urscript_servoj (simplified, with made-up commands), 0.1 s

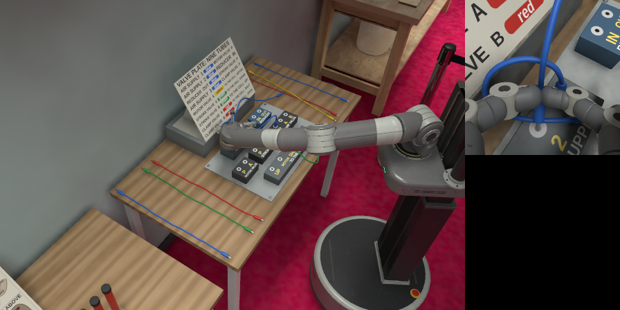R joints -22 83 -53 64 -14 55 173, 745 -268 926, 0 -79 -61, -100 0 0, 0, tips 0 -12 159, 30 94 176, 0 7 162, -30 94 177. Torso joints 862. Base. Camera 674 1179 2344, 4 -67 -74, -100 -6 0
servoj([-0.3791, 1.4506, -0.9213, 1.1143, -0.2472, 0.9680, 3.0114])
rq_move(255)
set_thumb([0.000, -0.012, 0.159])
set_index([0.030, 0.094, 0.176])
set_middle([0.000, 0.007, 0.162])
set_ring([-0.030, 0.094, 0.177])
set_torso([0.862])
set_base([0.000, 0.000, 0.0000])

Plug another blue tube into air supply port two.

servoj([-0.3972, 1.4776, -0.9543, 1.1084, -0.1874, 0.9744, 2.9847])
set_thumb([0.000, 0.002, 0.149])
set_index([0.030, 0.097, 0.175])
set_middle([0.000, -0.017, 0.145])
set_ring([-0.030, 0.097, 0.175])
set_base([0.000, 0.000, -0.0003])
